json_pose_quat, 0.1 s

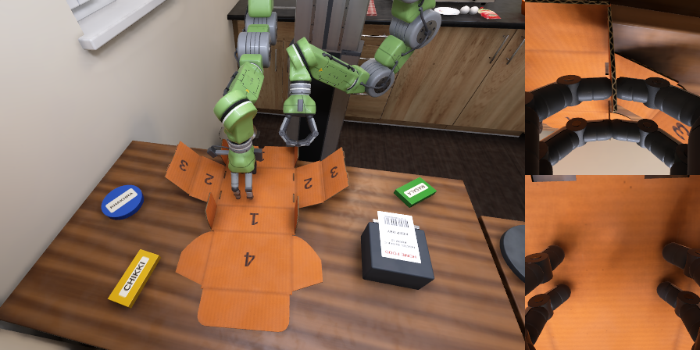R 537 -83 17, 0 0 -100, -96 -28 0, 78, tips 19 -46 147, 18 48 146, -18 47 146, -18 -46 146. L 402 31 73, 58 17 -80, -28 96 -1, 0, tips 19 7 130, 18 -7 129, -18 -5 129, -18 5 129. Base. Camera 945 148 597, -59 -26 -76, -35 93 -4
{"right": {"position": [0.537, -0.083, 0.017], "rotation": [0.001, -0.800, 0.600, 0.001], "gripper": 0.078, "thumb": [0.019, -0.046, 0.147], "index": [0.018, 0.048, 0.146], "middle": [-0.018, 0.047, 0.146], "ring": [-0.018, -0.046, 0.146]}, "left": {"position": [0.402, 0.031, 0.073], "rotation": [0.315, -0.136, 0.938, 0.043], "gripper": 0.000, "thumb": [0.019, 0.007, 0.130], "index": [0.018, -0.007, 0.129], "middle": [-0.018, -0.005, 0.129], "ring": [-0.018, 0.005, 0.129]}, "base": [0.000, 0.000, 0.000]}

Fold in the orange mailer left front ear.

{"right": {"position": [0.534, -0.085, -0.003], "rotation": [0.001, -0.800, 0.600, -0.001], "gripper": 0.062, "index": [0.018, 0.042, 0.148], "middle": [-0.018, 0.044, 0.148], "ring": [-0.018, -0.046, 0.147]}, "left": {"position": [0.427, 0.039, 0.080], "rotation": [0.263, -0.137, 0.954, 0.038], "gripper": 0.001, "thumb": [0.019, -0.004, 0.121], "index": [0.018, 0.012, 0.117], "middle": [-0.018, 0.011, 0.117], "ring": [-0.018, -0.013, 0.117]}}
